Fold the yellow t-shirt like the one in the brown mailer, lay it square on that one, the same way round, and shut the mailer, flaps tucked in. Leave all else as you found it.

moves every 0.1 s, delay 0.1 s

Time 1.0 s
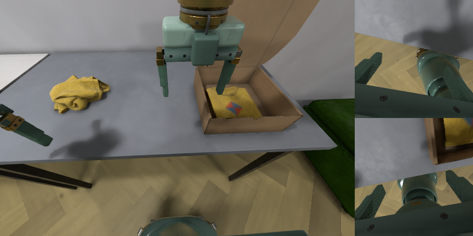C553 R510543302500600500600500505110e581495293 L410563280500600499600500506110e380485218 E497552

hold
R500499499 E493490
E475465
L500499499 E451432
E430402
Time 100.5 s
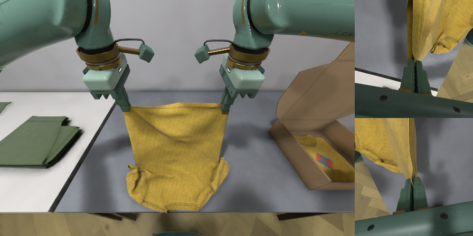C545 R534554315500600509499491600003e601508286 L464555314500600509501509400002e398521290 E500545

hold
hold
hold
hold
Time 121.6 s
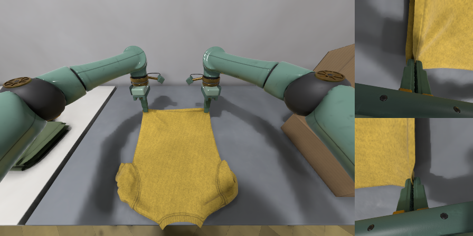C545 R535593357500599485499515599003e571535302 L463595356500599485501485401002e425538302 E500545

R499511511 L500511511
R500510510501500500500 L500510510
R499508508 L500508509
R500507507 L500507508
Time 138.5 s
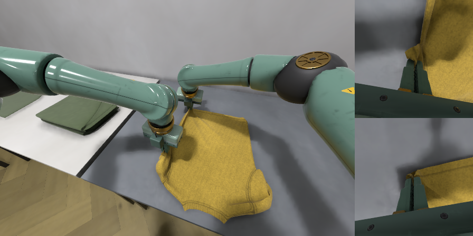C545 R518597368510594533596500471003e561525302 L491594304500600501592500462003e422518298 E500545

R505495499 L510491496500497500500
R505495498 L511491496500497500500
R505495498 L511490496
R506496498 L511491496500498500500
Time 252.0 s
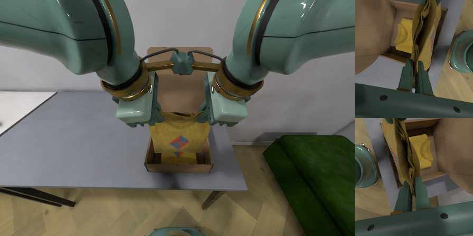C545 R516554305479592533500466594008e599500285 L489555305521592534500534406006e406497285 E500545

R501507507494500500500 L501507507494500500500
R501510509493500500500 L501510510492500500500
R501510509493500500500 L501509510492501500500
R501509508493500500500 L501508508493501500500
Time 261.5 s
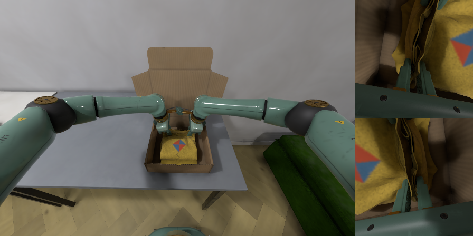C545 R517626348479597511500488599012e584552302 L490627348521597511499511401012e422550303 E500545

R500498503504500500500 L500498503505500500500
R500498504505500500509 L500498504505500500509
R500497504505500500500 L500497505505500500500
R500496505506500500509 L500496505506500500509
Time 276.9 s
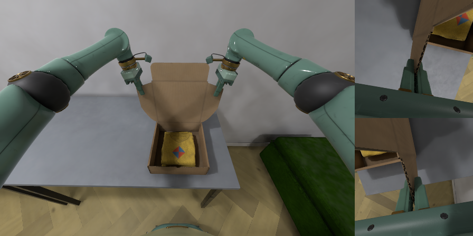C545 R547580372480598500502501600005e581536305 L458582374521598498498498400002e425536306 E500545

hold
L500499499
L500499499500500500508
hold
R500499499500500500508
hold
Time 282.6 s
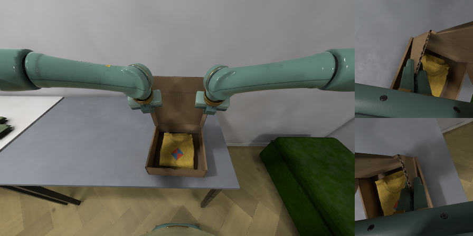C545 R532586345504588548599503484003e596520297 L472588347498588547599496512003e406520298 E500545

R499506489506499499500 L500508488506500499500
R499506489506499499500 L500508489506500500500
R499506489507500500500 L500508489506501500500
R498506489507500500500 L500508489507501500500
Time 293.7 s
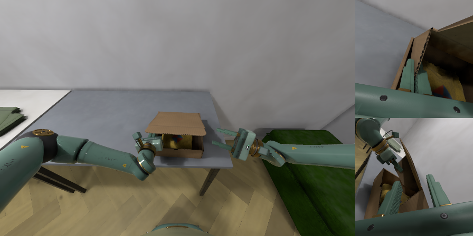C545 R538595322404497526515413548045e627546270 L471620347502526596599485502003e406570293 E500545

R497496496509487492500
R498497497506491494500
hold
hold
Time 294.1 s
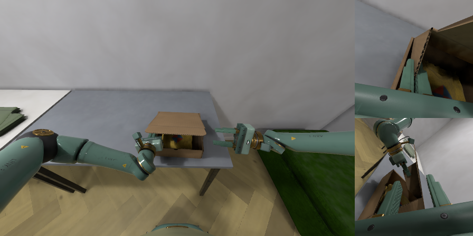C545 R537594321401503513502409541045e626542273 L471620346502526596599485502003e406570293 E500545

hold
R492497502498500500497
R485495503497500500496
R482494504496500500497
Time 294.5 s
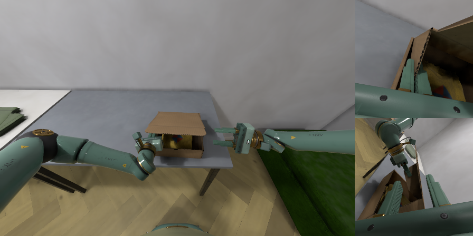C545 R534593322401504513502410543041e624542275 L471619347502526596599485502003e406570293 E500545

R482495504496500500500
R482496503497500500497
R483498502498500500500
R483500502499500500497
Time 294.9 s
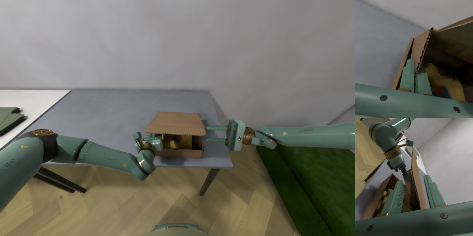C545 R528591323401504513502412547036e621542279 L471619346502526596599485502003e406570293 E500545

R484500502499500500500
R489500501499500500497
R496500500
R500500500500501500497
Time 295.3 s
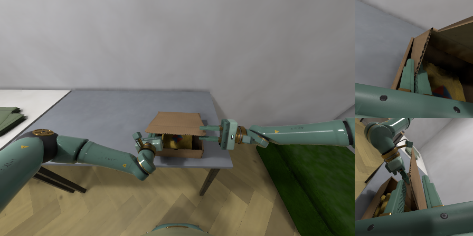C545 R522591324401504512502412548030e619543282 L471619346502526596599485502003e406570293 E500545

hold
R500500499500500500497
hold
R500499500500500500497
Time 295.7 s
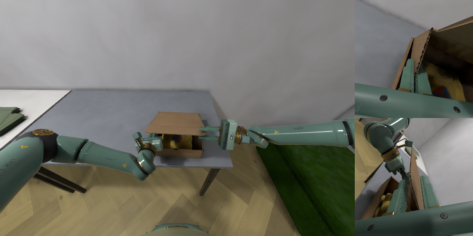C545 R522591324401504513502412548024e619543281 L471619346502526596599485502003e406570293 E500545

R500499500
R500499500500500500497
hold
R500500499500500500497
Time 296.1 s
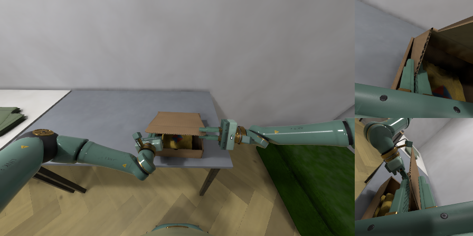C545 R522591324401504513503412548018e619543281 L471619347502526596599485502003e406570293 E500545

hold
R500500500500500500497
hold
R500500500500500500497
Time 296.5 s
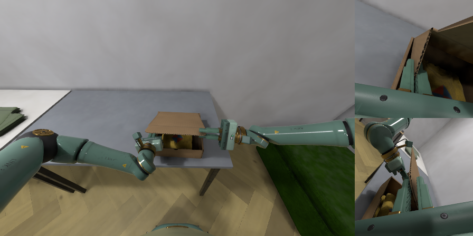C545 R522591324401504513503412548012e619543281 L471619346502526596599485502003e406570293 E500545

hold
R500499499500500500497
hold
hold
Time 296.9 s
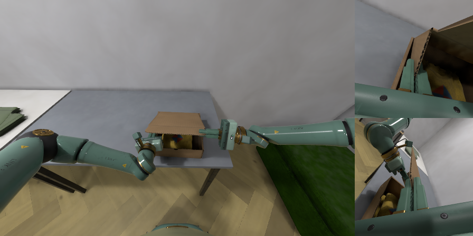C545 R522591324401504513503412548003e619543281 L471619346502526596599485502003e406570293 E500545

hold
hold
L499500501500499500514
hold
L500500500
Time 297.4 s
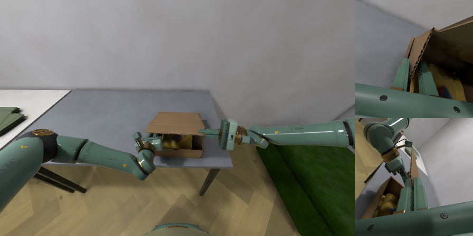C545 R523591324401504513503412548003e619543281 L470620347501526596599485503017e406570293 E500545

R499500500
L501498494
L501496486e493511491
L500495481e490517485
L500494478e490518483
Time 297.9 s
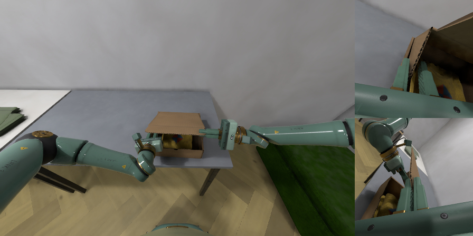C545 R522591324401504513503412548003e619543281 L471618342501527596599485503017e404573290 E500545

L500493478500500500503e491517483
L500494478e492517483
L491496483500500500505e487510484
L477497490e478496486
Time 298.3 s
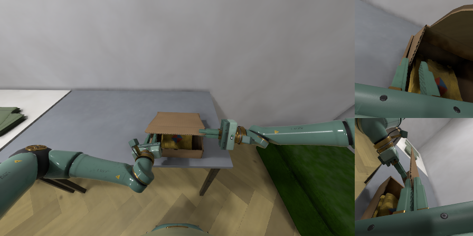C545 R522591324401504513503412548003e619543281 L469616334501527596599485503024e399579283 E500545

R500500500500500500500 L466498496501500500505e471484487
L462498499e470480487
L462499499500500500504e471479485
L463498498e472478484
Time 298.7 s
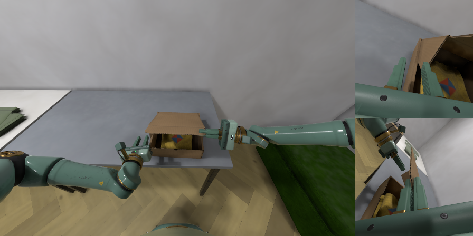C545 R522591324401504513503412548003e619543281 L455615333501527596599485503033e387572277 E500545

L471498498
L485500499
L496500500
hold
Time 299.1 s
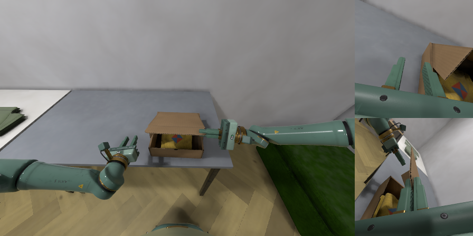C545 R522591324401504513503412548003e619543281 L447615332501527596599484503033e382567273 E500545

hold
R500504498506500499500 L501497499499504506504
R499507496512500499500 L502495499497508511507
R499509496515500499500 L502493498496509513500
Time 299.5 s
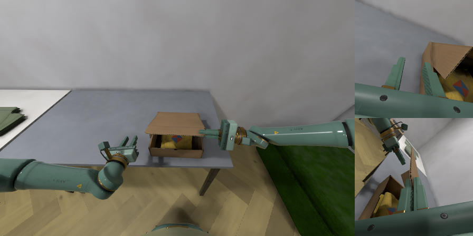C545 R522593323401503513502408538003e619545281 L447614332505530595600495496040e380565273 E500545

R500509496515500499500 L503494498495509513503
R500509496515500500500 L503494498495509513500e496481504
R500509496515500500500 L503494498496510513503e496480504
R500509497516500499500 L503493498496510513500
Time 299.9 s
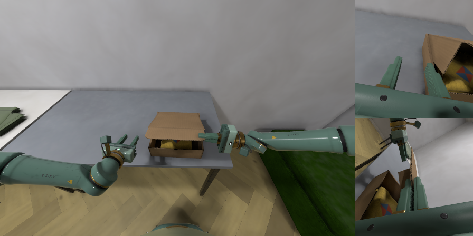C545 R522597321401501514501402517004e619549280 L448611331512537592597513482046e378557274 E500545

R500508498516500499500 L502494497495509513504
R500508498516500500500 L502494497495509513500
R500509498516500500500 L502494498496510513503e495489495
R500510499516500499508 L502493498496510513500e496490495
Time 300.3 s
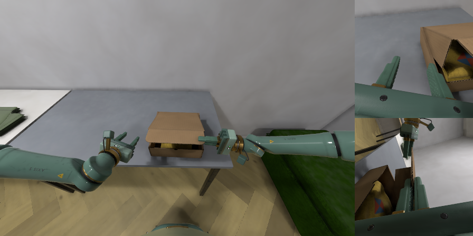C545 R522601321401500513500400495005e619553280 L449609330517546587590530467053e376551274 E500545

R500509499516501500500 L501494497496509513503e496490496
R500508500515501500500 L502494497496509514500e497489499
R500509500515501500508 L502494498496510513504e498488499
R500509500516500500500 L502493498495510513500e498488499
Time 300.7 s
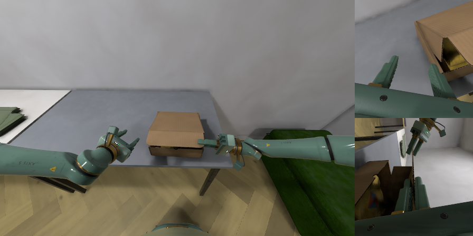C545 R522605321401498514498403474007e618557279 L450607329519554582577544454060e375546273 E500545

R500508501516500500508 L501494497495509513503e500487501
R500508501516500500500 L501494497496509513500e500489501
R500508501516500500508 L501494498496509513503e500491501
R500509501516500500500 L501494497496509514500e501490503
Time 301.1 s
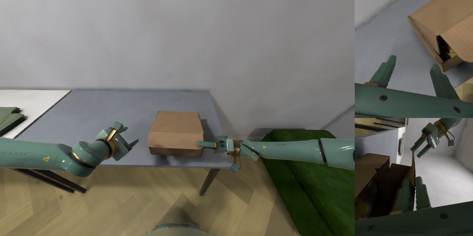C545 R522608321401497513497410456009e616561280 L450605328518562577563553443066e375542273 E500545

R500507503516501500500 L502493497496510514504
R500507503516501501508 L502494497496510513500
R500508502516500501500 L501494498495509513503
R500508503516500500500 L500494497495509513500e506487506
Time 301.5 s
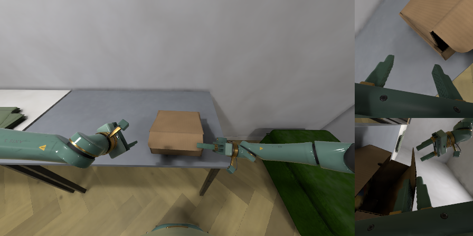C545 R522612322401495512496424435010e615565280 L451602327515570569540560430073e376536275 E500545

R500507503516500500500 L500493497496509513503e504492504
R500506504516500500500 L501494497496509513500e505492506
R500506504516500500500 L501493497496509513503
R500506504516500500508 L501493498496509514500
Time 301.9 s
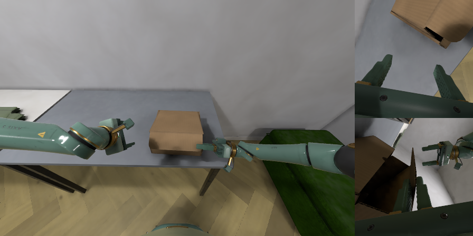C545 R522615324401494510496438422010e612568280 L451599326511576564521561424079e378531277 E500545

R500506504516500501500 L500494497495509514504
R500506504515500501500 L500494497495509513500
R500505504514500500500 L500494498496509512500
R500502503510500500500 L500495499498506508500
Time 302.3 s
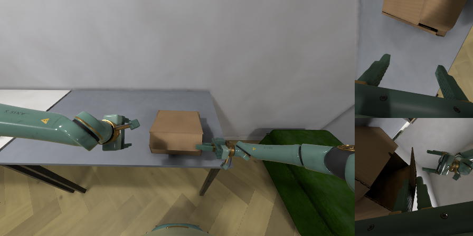C545 R522617326401493509495456410011e610571281 L451597325504581558498558419083e382525281 E500545

L500498499499502503500
hold
hold
R500500501501500501492
R500500503503500501500
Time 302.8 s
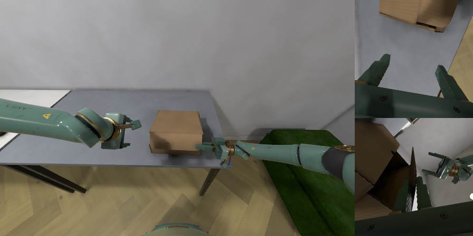C545 R523618326401493509495459409006e609572281 L451596325503582557495557418083e383524281 E500545

R499500503
R500500503504500500500
R500500503
R500501504503499501497
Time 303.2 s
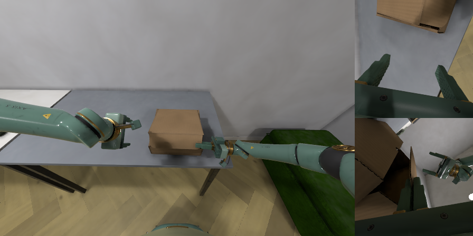C545 R522618328401492509495462408002e608572282 L451596325503582557495557418083e383524281 E500545

R500501504503499501500
R500500504504500500500
R500500503504500500500
R500500503
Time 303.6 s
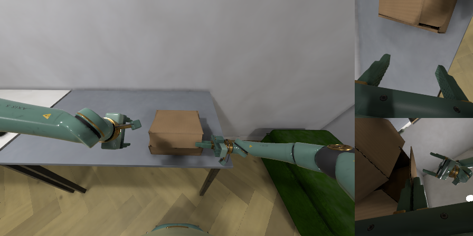C545 R523619330401492508495465406002e606573283 L451596325503582557495557418083e383524281 E500545

R500500502502500501500
hold
hold
hold
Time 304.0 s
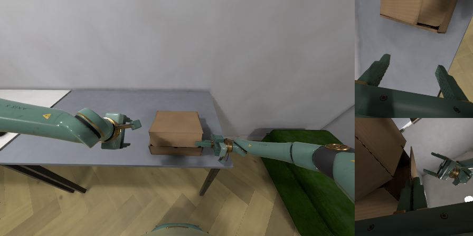C545 R523619331401492508495466406002e606573283 L451596325503582557495557418083e383524281 E500545

R500500500504500500500
R500501501508500500500
R500501502509499500500
R500501502508499500500
R499502502508500500500
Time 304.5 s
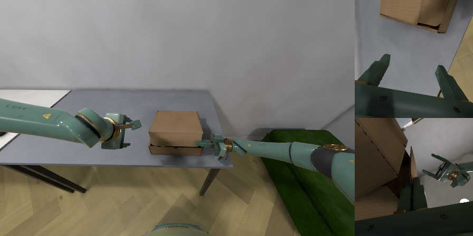C545 R523619332401492506496475403002e604574283 L451596325503582557495557418083e383524281 E500545

R500503501509500500500
R500503501509500500500
R500503502508500500500
R500503502506500500500
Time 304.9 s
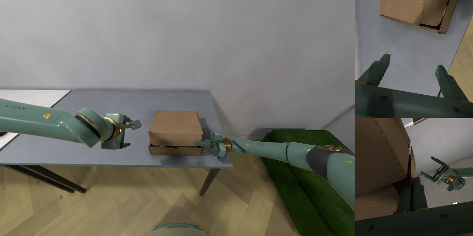C545 R523621332400492505496486401002e603576284 L451596325503582557495557418083e383524281 E500545

R500503500504500501500
R500502500
hold
hold
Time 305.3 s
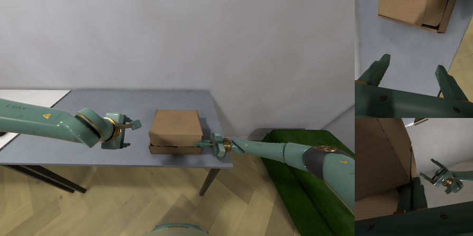C545 R523622333400492505496488401002e602577284 L451596325503582557495557418083e383524281 E500545

hold
R500499500503500501500
R500499500504500501500
R500499501505501500500
R500499501505501501500
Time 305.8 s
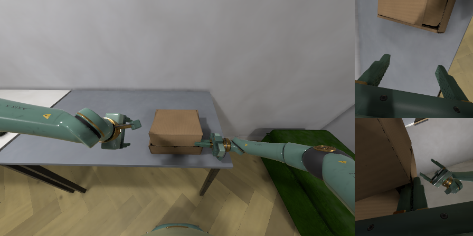C545 R523622333400492505496491400002e602577284 L451596325503582557495557418083e383524281 E500545

hold
hold
hold
hold
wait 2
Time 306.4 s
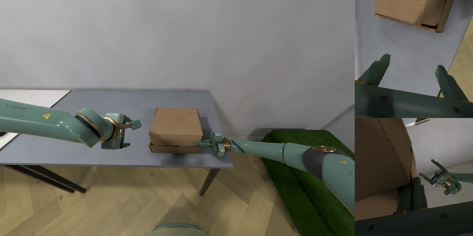C545 R523622333400492505495493400002e602577284 L451596325503582557495557418083e383524281 E500545

hold
hold
hold
hold
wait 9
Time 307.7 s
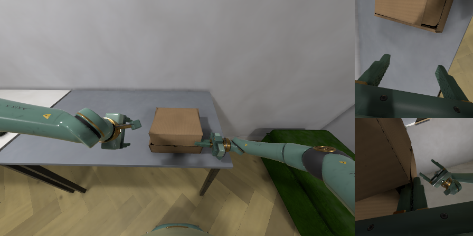C545 R523622333401492505495493400002e601577284 L451596325503582557495557418083e383524281 E500545

hold
hold
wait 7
R500499499500500501500 L508504501
L516508502499500500500
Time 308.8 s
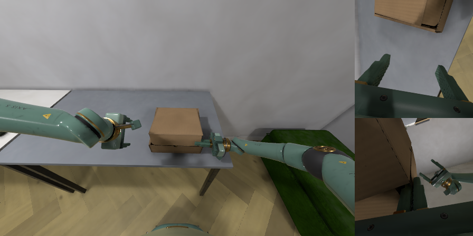C545 R523622333401492506495493400002e602577284 L452597325503582557496557418083e384524282 E500545

R500499498499499500500 L521510503498500500500
R500499498498499501500 L521510503498499500500
R500499498498500501500 L520510502
R500499498499500501500 L520510502499500500500
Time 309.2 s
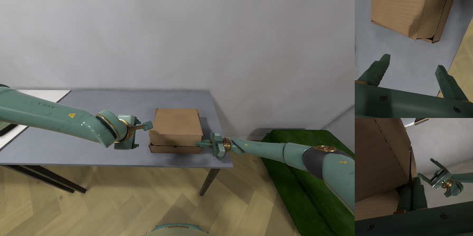C545 R523622333401492505495489401002e602577284 L460602326502583555496555417083e393525291 E500545

L525508502499500500500
L530506502
L533504503
L533504502e536499517
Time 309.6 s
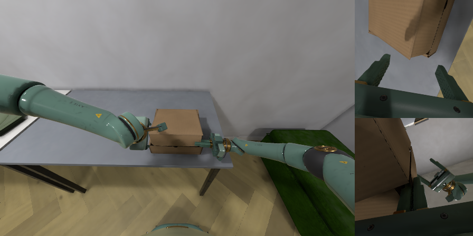C545 R523622332401492505496488401002e602577284 L472605328502584554496555416083e406526299 E500545

L533504502
L532504502
L532504502
L531504502
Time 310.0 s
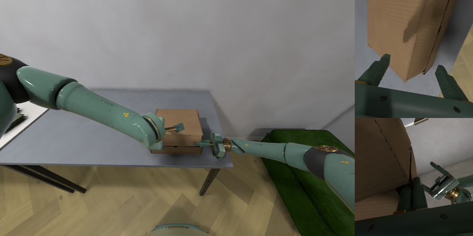C545 R523622332401492505496488401002e602577284 L486606329502584555496555416083e420527304 E500545

L525506503
L517508505
L512509506
L511510505
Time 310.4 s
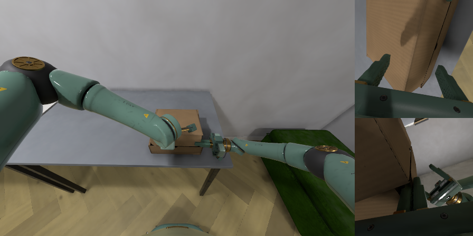C545 R523622332400492505496488401002e602577284 L494610331502584555496555416083e429530306 E500545

L511509505
L511509506
L507509506
L502509506
